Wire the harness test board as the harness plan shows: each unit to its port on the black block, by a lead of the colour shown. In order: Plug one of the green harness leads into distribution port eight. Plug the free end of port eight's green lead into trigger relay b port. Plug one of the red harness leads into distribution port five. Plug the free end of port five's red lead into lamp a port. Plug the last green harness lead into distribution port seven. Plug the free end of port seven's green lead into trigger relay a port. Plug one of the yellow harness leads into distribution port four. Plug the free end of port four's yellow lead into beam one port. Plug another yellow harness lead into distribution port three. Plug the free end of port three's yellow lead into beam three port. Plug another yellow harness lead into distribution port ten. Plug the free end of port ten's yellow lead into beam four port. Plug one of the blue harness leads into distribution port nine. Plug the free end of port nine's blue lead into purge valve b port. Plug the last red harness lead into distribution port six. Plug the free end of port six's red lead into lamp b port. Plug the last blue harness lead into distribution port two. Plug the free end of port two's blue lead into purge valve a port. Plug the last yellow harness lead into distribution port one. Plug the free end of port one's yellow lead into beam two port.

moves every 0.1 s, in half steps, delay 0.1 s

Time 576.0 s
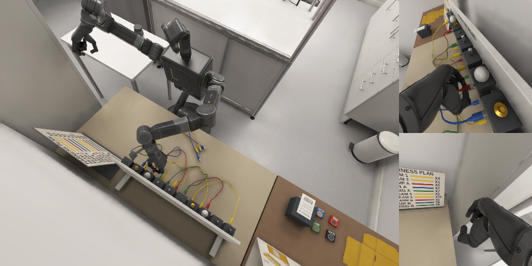C564 R377680439511596475409500458013t517527606i517566608m506544574r490540566l479539559e375688515 L461746314474593475413489549001t516465605i518443608m506455563r490456555l478459551e523699371

L493498485500502500500
L494498487
L495498490
hold
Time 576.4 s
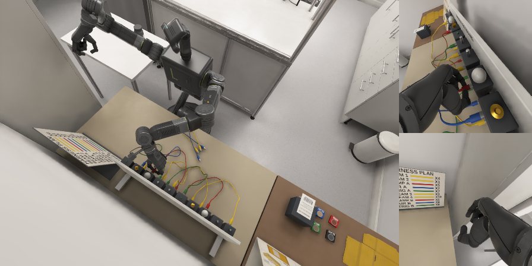C564 R377680439511596475409500458013t517527606i517566608m506544574r490540566l479539559e375688515 L461746313475594476414489549001t515465605i518443608m506455563r490456555l478459551e522700371

hold
hold
L498498495t502491495i502510494
L499498497t501500500i500501500
L502498501t500501500i500499500
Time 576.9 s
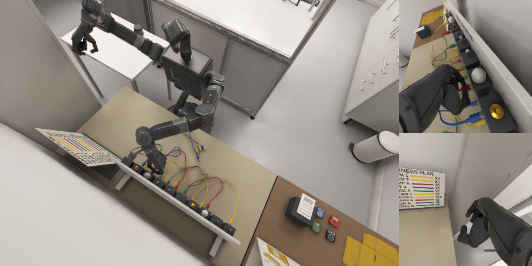C564 R377680439511596475409500459013t517527606i517566608m506544574r490540566l479539559e375688515 L461746313474593475414489549002t515465605i518442608m506455563r490456555l478459551e522699371

L503500503t500502500i500499500
L505500504t500503500i500499500
L506496506t500503500i500498500
L514478520500504500500t501508501i499492499m500501504r500502504l500501503
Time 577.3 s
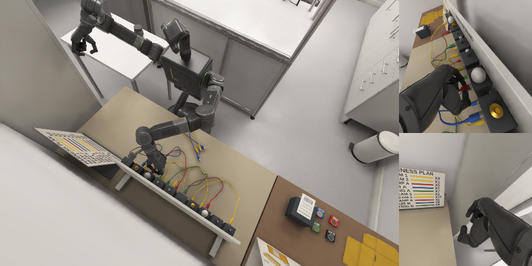C564 R377681439511596475409500459013t517527606i517566608m506544574r490540566l479539559e375688515 L461746314474593475414489550006t515468605i518440608m506455563r490456555l478459551e523699370

L524460536500508500500t502505501i499492499m500501506r500501504
L541450560499518497500t502502501i499496500m500500506r500502506l501502506
L550452576499526496500m500500506r500501503
L549452580499534496500i500501500m500500505r500503504l500500503
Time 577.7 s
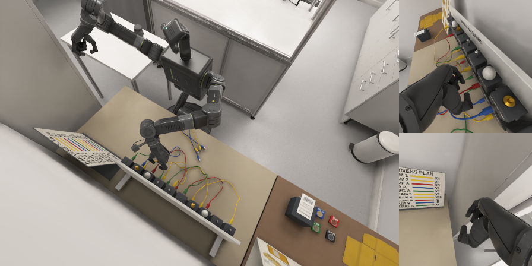C564 R377680439511596475409500458013t517527606i517566608m506544574r490540566l479539559e375688515 L467738324473594477419491558013t517473607i517433608m506456570r490459561l479461557e535693371

L535448569499538496500m500501504r500502503l500500502
L525442557499542496500r500501503
L521440550498542493500
L516440546498542495500l501500501
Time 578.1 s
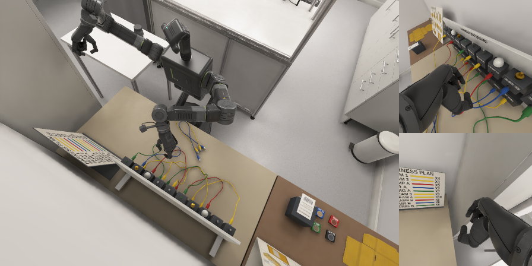C564 R377680439511596475409500459013t517527606i517566608m506544574r490540566l479539559e375688515 L472728335471594483437494577012t517472607i517434608m506457574r490460565l478461558e548688373

L515438543498542495500r500499501
L513438543499542496500e542476519
L515436543498542495500
L517436550498542495500
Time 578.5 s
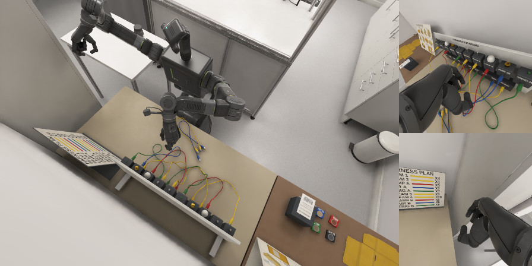C564 R377680439511596475409500458013t517527606i517566608m506544574r490540566l479539559e375688515 L474717344471595490460497592012t517472607i517434608m506457574r490460566l479461559e556684376

L519436555498542495500
L524436565499540496500
L528438571499536497500
L527450569499526497500
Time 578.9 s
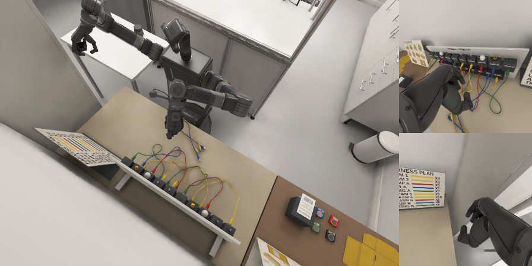C564 R377680439511596475409500458013t517527606i517566608m506544574r490540566l479539559e375688515 L478705356472596496485500599012t517472607i517434608m506457574r490460566l479461559e564681379

L524466555499516497500
L514482534
L507492515
L503496503
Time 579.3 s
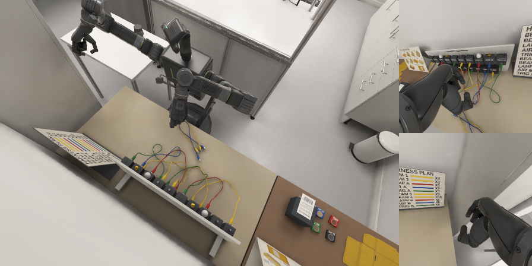C564 R377680439511596475409500459013t517527606i517566608m506544574r490540566l479539559e375688515 L481701363473596497492500600012t517472607i517434608m506457574r490460566l479461559e567680381

hold
hold
hold
B500501500
B500506500
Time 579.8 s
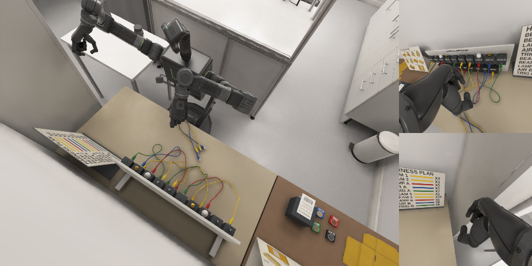C564 R377680439511596475409500459013t517527606i517566608m506544574r490540566l479539559e375688515 L481701363473596498492500600012t517472607i517434608m506457574r490460566l479461559e567680381

B499512500
B499519500
B499526500
B499533500
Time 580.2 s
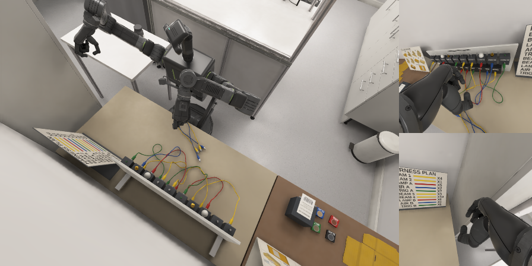C564 R383680436512596475409500458013t517527606i517566608m506544574r490540566l479539559e382688512 L487701360473596498492500600012t517472607i517434608m506457574r490460566l479461559e573680378

B498538499
B498544499
B498549500
B498554500
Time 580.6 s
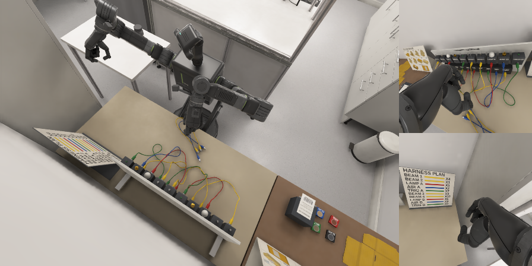C564 R398680428511596475409500459013t517527606i517566608m506544574r490540566l479539559e397688504 L502701352473596498492500600012t517472607i517434608m506457574r490460566l479461559e588680370

B498559500
B498564499
B497568500
B497571500
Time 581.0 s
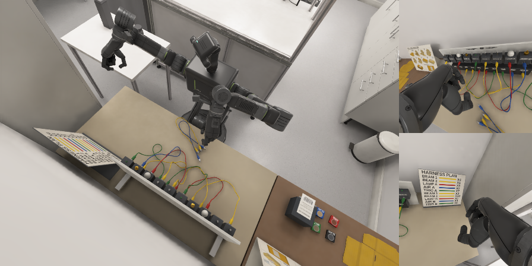C564 R421680415511596475409500459013t517527606i517566608m506544574r490540566l479539559e419688492 L524701339473596498492500600012t517472607i517434608m506457574r490460566l479461559e611680357

B497573500
B497574499
B497577499
B497578500
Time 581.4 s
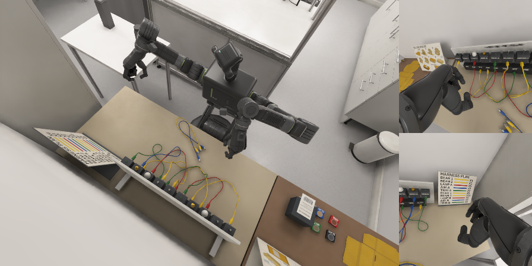C564 R447681401511596475409500459013t517527606i517566608m506544574r490540566l479539559e446688477 L551701325473596498493500600012t517472607i517434608m506457574r490460566l479461559e637680343

B497578500
B496577500
B497576499
B497575500
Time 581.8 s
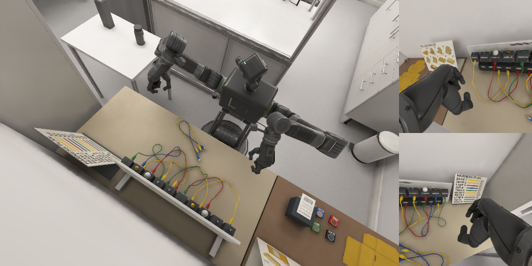C564 R475680386511596475409500459013t517527606i517566608m506544574r490540566l479539559e474688462 L579701310472596498493500600012t517472607i517434608m506457574r490460566l479461559e665680327

B497573500
B497570500
B497567499
B497562499
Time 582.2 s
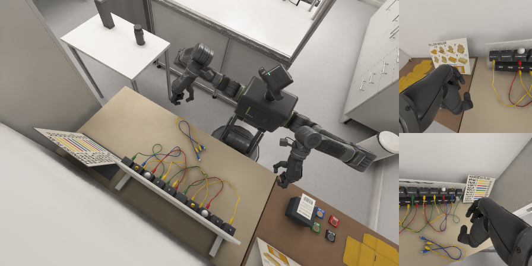C564 R501680372511596475409500459013t517527606i517566608m506544574r490540566l479539559e499688448 L605701296472596498493500600012t517472607i517434608m506457574r490460566l479461559e690680313

B498559500
L501498504 B498553500
B498549500
B498543500
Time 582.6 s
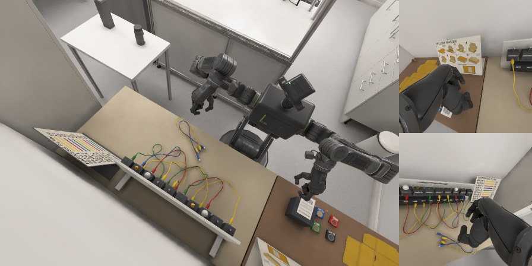C564 R521680361511596475409500459013t517527606i517566608m506544574r490540566l479539559e519688438 L624701285472596498493500600012t517472607i517434608m506457574r490460566l479461559e710680303

B499537500
B499531500
B499525500
B499519500
